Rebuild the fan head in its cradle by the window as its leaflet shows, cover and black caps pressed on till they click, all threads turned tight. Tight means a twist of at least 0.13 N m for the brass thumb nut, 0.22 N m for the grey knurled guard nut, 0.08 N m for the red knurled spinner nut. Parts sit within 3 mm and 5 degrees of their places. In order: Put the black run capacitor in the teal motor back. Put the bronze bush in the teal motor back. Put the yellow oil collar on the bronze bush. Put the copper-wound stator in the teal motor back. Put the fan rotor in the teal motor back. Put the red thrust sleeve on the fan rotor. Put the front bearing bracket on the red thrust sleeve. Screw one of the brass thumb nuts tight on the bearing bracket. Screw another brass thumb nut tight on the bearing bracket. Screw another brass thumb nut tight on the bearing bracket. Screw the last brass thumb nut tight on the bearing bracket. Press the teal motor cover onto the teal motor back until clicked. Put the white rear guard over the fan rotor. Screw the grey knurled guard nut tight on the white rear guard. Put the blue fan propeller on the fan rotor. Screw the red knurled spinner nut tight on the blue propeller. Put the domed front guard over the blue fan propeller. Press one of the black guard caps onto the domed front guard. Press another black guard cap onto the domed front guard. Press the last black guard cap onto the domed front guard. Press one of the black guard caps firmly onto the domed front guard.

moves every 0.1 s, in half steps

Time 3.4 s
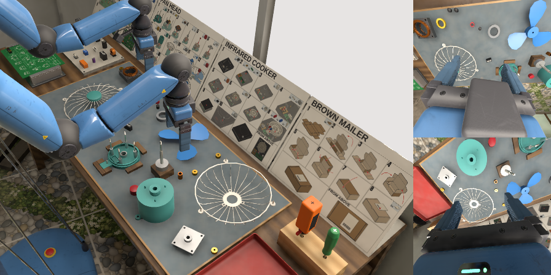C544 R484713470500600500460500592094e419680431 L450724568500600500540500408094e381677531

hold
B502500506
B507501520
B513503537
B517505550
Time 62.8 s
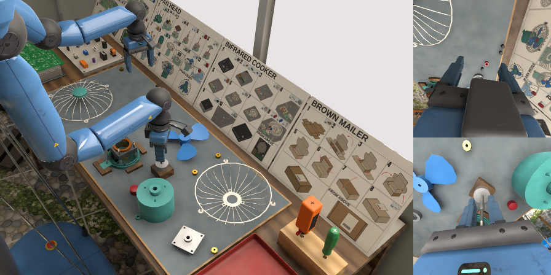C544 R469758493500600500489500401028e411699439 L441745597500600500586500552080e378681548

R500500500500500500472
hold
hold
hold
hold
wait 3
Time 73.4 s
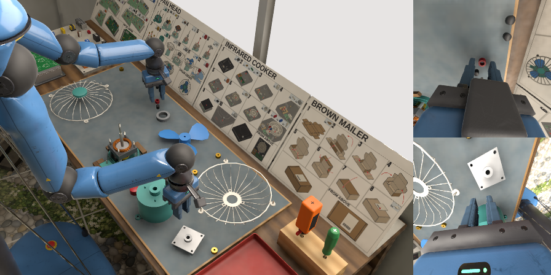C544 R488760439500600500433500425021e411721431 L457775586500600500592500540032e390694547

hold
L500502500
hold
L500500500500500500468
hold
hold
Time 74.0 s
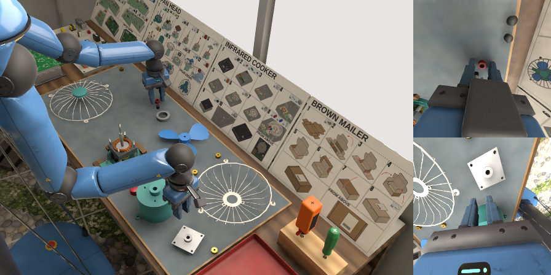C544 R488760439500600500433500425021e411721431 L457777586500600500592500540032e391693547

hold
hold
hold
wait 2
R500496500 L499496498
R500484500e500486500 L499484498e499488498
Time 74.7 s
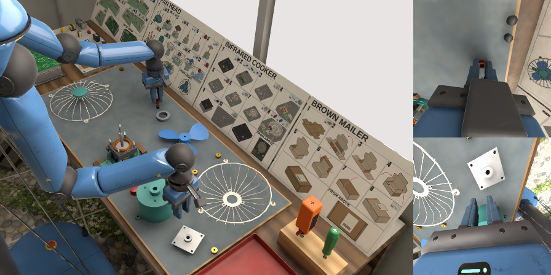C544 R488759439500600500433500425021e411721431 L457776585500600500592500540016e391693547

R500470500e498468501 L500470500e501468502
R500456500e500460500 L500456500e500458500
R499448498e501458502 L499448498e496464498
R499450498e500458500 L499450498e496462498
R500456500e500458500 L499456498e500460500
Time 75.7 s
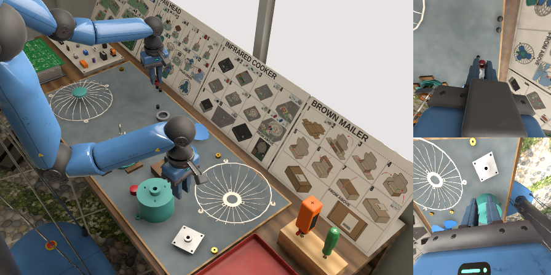C544 R488736439500600500433500425021e411699431 L457752586500600500592500540016e390672547

R500482500e494470499 L500482500e505464503
hold
hold
R500500500
L500498500
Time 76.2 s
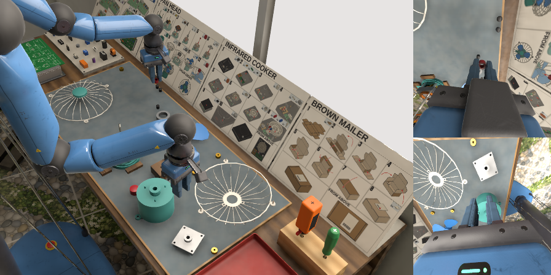C544 R488735439500600500433500425021e411696431 L457751586500600500592500540016e391668547

hold
L495494484
L488488459
L479482432
L474476413
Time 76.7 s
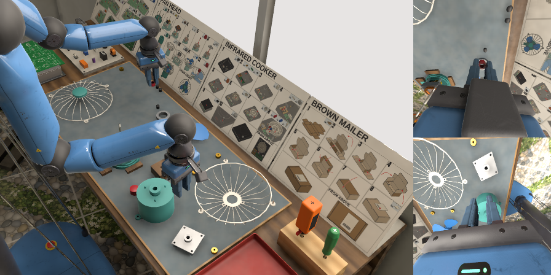C544 R488734439500600500433500425021e411696431 L454748575501600500592499540016e384676541

L472476404
L472476404
L472476404498498501500
L472476404
L472474404
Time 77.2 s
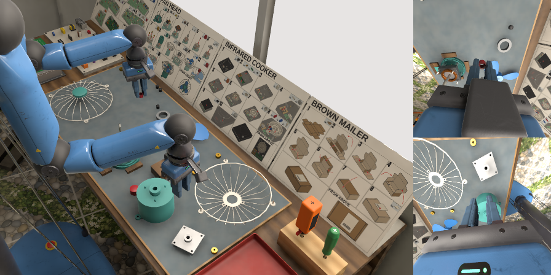C544 R488734439500600500433500425021e411696431 L446741549501600500591499541016e371687526

L472474404
L472474404
L472476404
L472476404
L474476406
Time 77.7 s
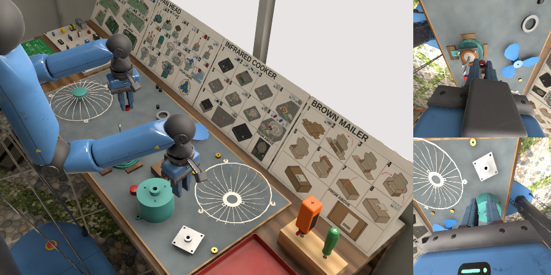C544 R488734439500600500433500425021e411696431 L439734523501600500591499541016e361692517

L477480416
L480488434
L489500458
L494512479
L497514493
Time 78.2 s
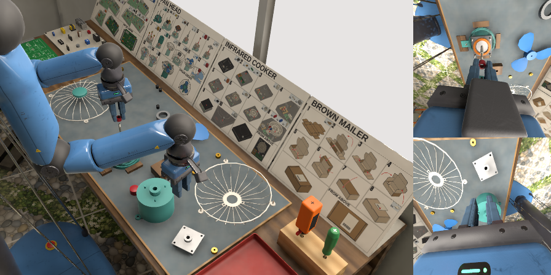C544 R488734439500600500433500425021e411696431 L435734510500600500591500541016e357693513

hold
hold
L500500500
L500508497
L500516497
L502522499
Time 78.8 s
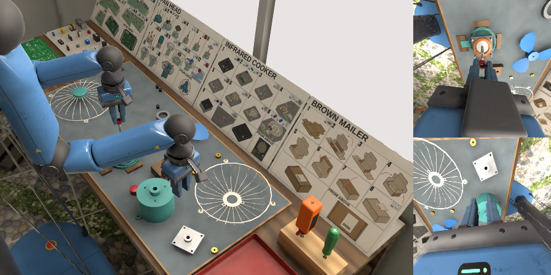C544 R488734439500600500433500425021e411696431 L435736509500600500591500541016e356693513

L500528500
L500530500
L500530500
L500526500
L500520500
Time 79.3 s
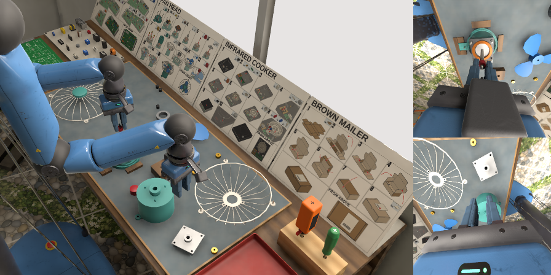C544 R488734439500600500433500425021e411696431 L435744509500600500591500541016e356694513

L500512500
hold
hold
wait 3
L497504500
L497508500
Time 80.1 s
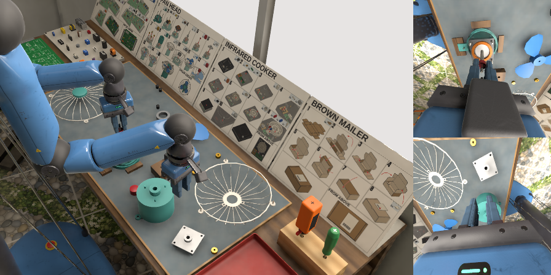C544 R488734439500600500433500425021e411696431 L435746509500600500591500541016e355694513

L500510500
L500510500
L500510500
L500510500
L500510500
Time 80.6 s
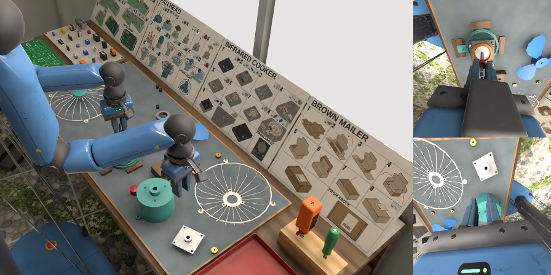C544 R488734439500600500433500425021e411696431 L435749509500600500591500541016e355694513

L500510500
L498510501
L498510501
L500510500
L500510500
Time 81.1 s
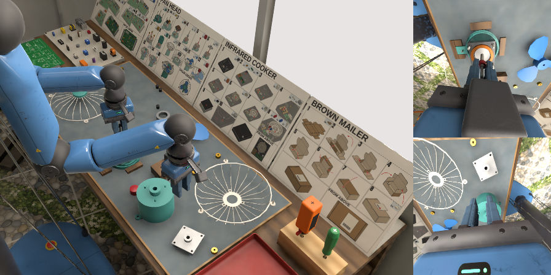C544 R488734439500600500433500425021e411696431 L435752510500600500591500541016e355694513

L500510500
L499512498
L499512498
L500510500
L500510500
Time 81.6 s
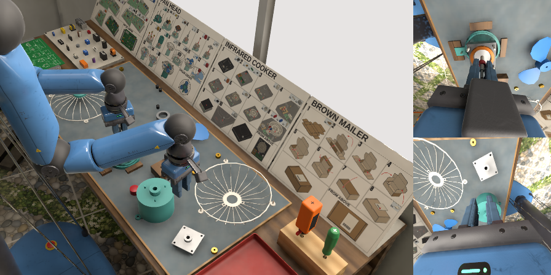C544 R488734439500600500433500425021e411696431 L435755509500600500591500541016e355694513

L500510500
L500510500
L500510500
L500510500
L500510500
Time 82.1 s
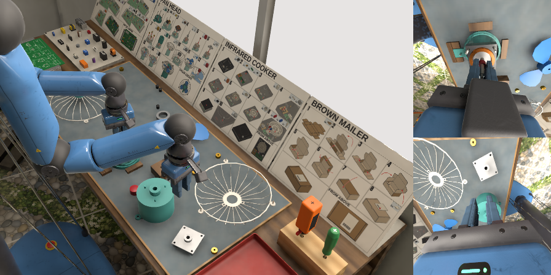C544 R488734439500600500433500425021e411696431 L435758509500600500591500541016e355694513

L500508500
L500506500
hold
hold
hold
L500500500501500502510
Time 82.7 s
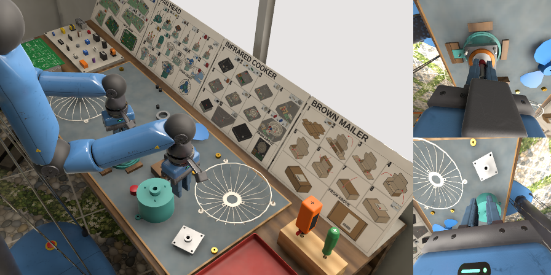C544 R488734439500600500433500425021e411696431 L435759509500600500591500541016e355694513

L500500500501500502508
hold
hold
hold
hold
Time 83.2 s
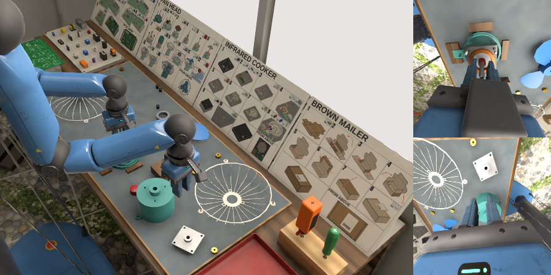C544 R488734439500600500433500425021e411696431 L435760509500600500591500541024e356693513

R501512494500502500517 L500482500
R505536483500506500500 L500454500
R512560473499510498500 L499428498
R514576466499512498500 L499410498
R516584462500512500500 L498410501
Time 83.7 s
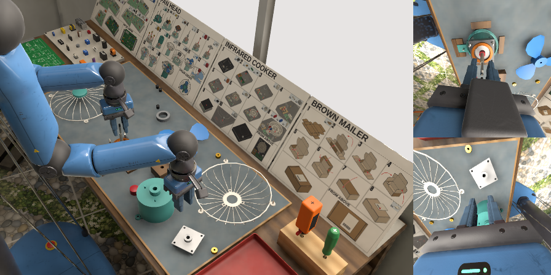C544 R490747433500600500429500430033e410696430 L435745509500600500591500541024e355694513

R516582462500512500500 L499424506
R513568469499510498500 L496446521
R511548478499506498500 L492470542500498500500
R506526488499504498500 L486486565500496500500
L480496587500494500500
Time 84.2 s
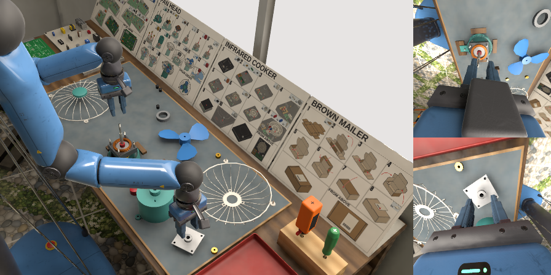C544 R493763426500600500423500436038e414695430 L433732518500600500591500542024e356693515

L479500599500494500500
L479500601501494502500
R500500500 L479500601501494502500
L479500602500494500500
L479500602500494500500
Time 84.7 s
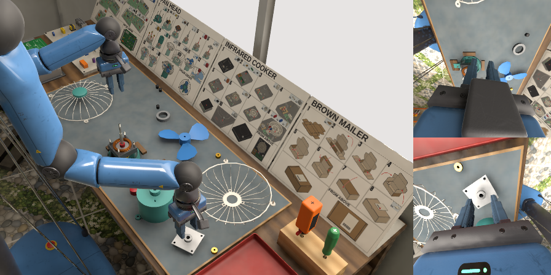C544 R493763426500600500423500436038e413695430 L428732546500600499588500548024e355693521

L480500603503494500500
L478498604503494500500
L477500603501494502500
L480500603501494502500
L479498601502494499500
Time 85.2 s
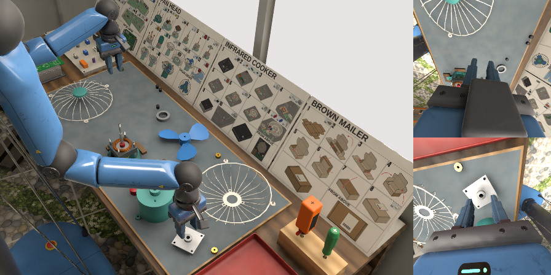C544 R493763426500600500423500436038e413695430 L422732575499600500585501553024e358691531

L479498601502494499500
L480500603503494500500
L479498601501494502500
L479498601500494500500
L480498603502494499500
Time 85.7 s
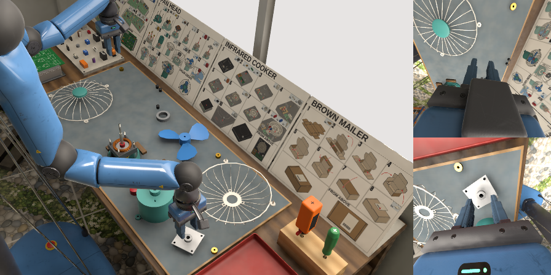C544 R493763426500600500423500436038e413695430 L416732604500600499582501558024e363685546

L480498603503494500500
L479498601501494502500
L479498599500494500500
L484498582502494499500
L489498557
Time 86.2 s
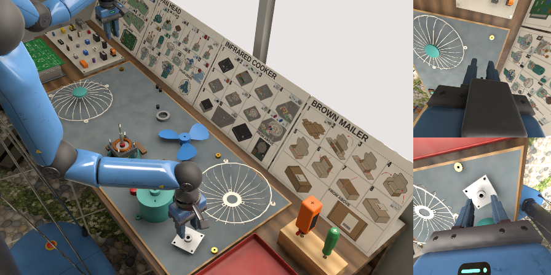C544 R493763426500600500423500436038e413695430 L411732630500600500578501562024e367674564

L492500532503498500500
hold
L501498502
hold
hold
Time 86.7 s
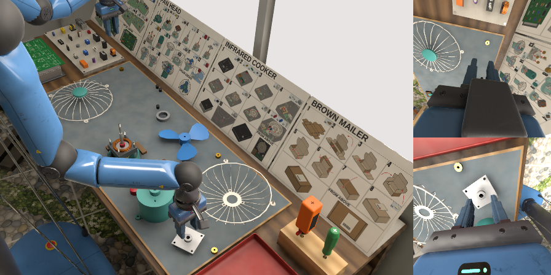C544 R493763426500600500423500436038e413695430 L410732635499600501578500563024e368671567

R503512500
R504526502501500502500
R501536502
R500540500
R500532500
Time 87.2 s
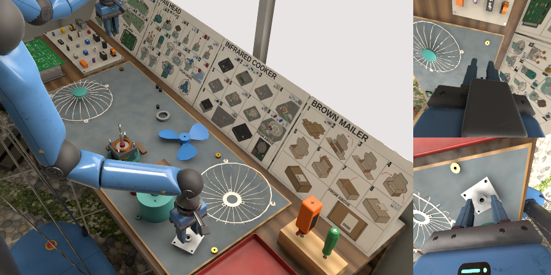C544 R493771426499600500423500436038e416695430 L410732635499600501578500563024e368671567

R500522500
R500512500
hold
hold
R500500500500500500462
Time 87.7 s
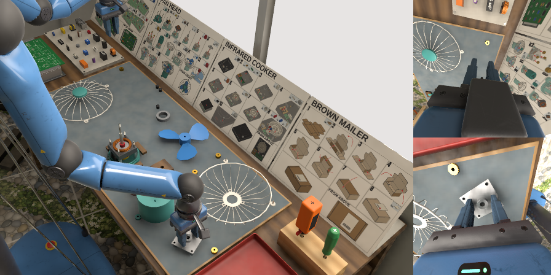C544 R494774426500600500423500436038e416695430 L410732635499600501578500563024e368671567

hold
hold
hold
hold
R497498500
hold
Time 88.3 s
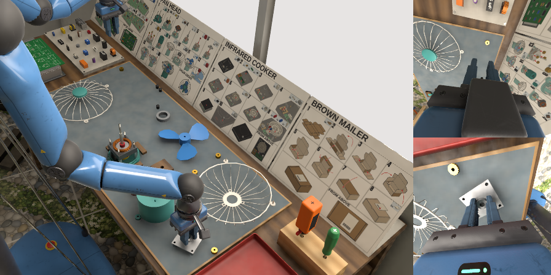C544 R494774426500600500423500436021e416695430 L410732635499600501578500563024e368671567

hold
hold
R500472503
R495442509
R483422521500502500500
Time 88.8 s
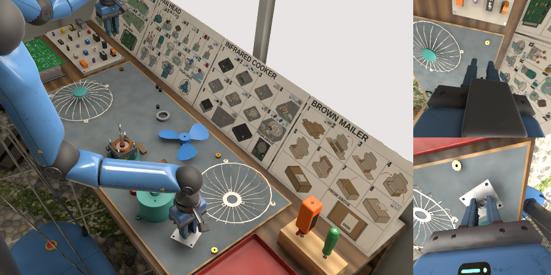C544 R493765428500600500423500436021e414695430 L411732635499600501578500563024e368671567

R475414533500504500500
R468418543500506500500
R465430546501506502500
R468452541501506502500
R472472538501506502500
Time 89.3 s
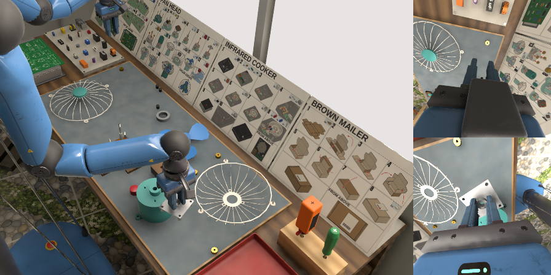C544 R484747439500600500420500440021e406696431 L410732635499600501578500563024e368671567

R463476553500506500500
R451474570500508500500
R443474579501510502500
R440474581501512502500
R440476581501512502500
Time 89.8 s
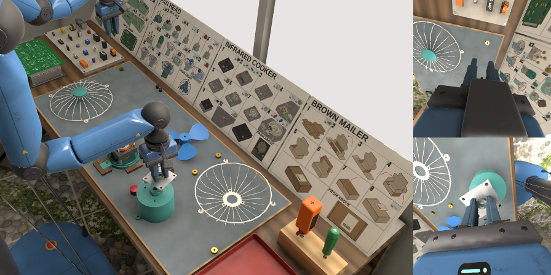C544 R470740459500600499415500448021e398696429 L410732635499600501578500563024e368671567

R441476580503512500500
R441476580503512500500
R441476580501512502500
R441476583501512502500
R441476583501512502500
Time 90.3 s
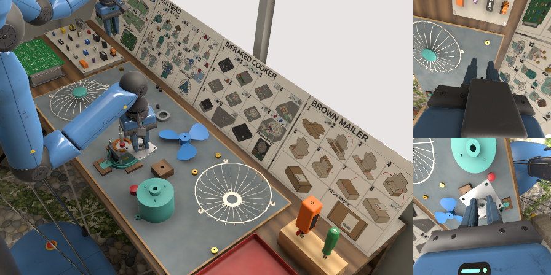C544 R454734481501600500409500458021e398696427 L410732635499600501578500563024e368671567

R441478583503512500500
R442478585504512499500
R441484583504510499500
R441492580503510500500
R451502567500508503500
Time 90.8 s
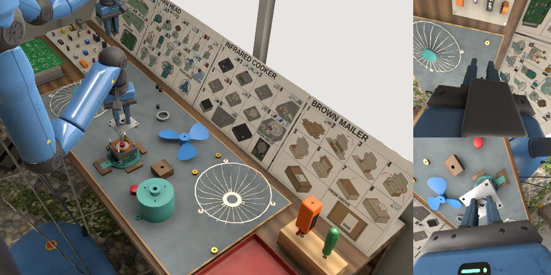C544 R438730504502600501405502468021e404696434 L410732635499600501578500563024e368671567

R465510549498506504500
R480518529
R493524513
R498516504500500500500
hold
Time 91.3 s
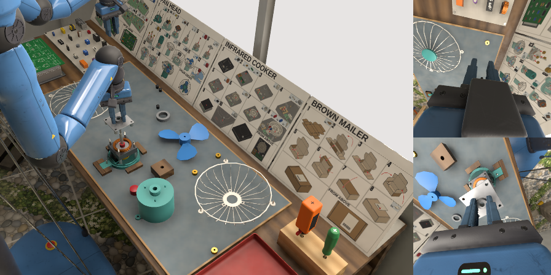C544 R435735509500600500405500469021e405696438 L410732635499600501578500563024e368671567

hold
hold
R500506500500502500500
R500514500500504500500
R500522500500504500500
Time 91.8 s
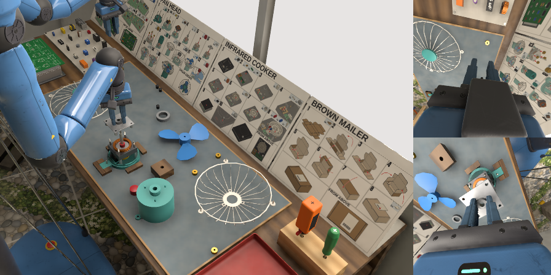C544 R435737509500600500404500471021e405696437 L410732635499600501578500563024e368671567

R500528500
R500530500
R500528500
R500524500
R499520498
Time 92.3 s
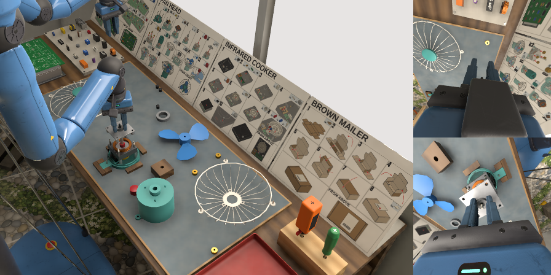C544 R435745510500600500404500472021e404696436 L410732635499600501578500563024e368671567

R499512498
hold
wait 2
R500500500
R500506500
R500510500
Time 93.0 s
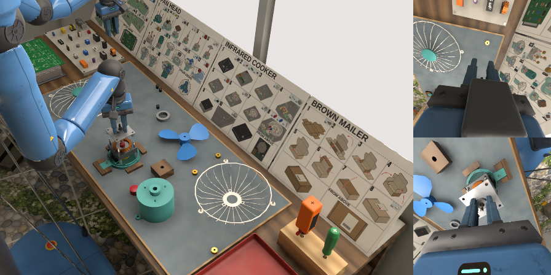C544 R435746509500600500404500472021e404696436 L410732635499600501578500563024e368671567

R500510500
R500508500
R499510498
R499510498501500502500
R500510500
